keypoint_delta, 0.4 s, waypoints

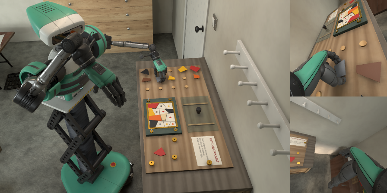R -151 680 784, 0 100 0, 88 0 -47, 96, tips 15 -12 123, 21 106 124, 4 106 125, -13 107 122, -28 104 102. L 53 1288 1656, -1 100 0, -54 -1 84, 56, tips 15 -11 125, 24 -82 125, 7 -82 125, -10 -40 66, -21 -39 60. Base. Camera 1319, -2 66 75, 100 4 0

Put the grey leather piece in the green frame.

R500500500 L500502500505499492495499508t500495500i500505500m500505500r500500499l500500500 B500500500
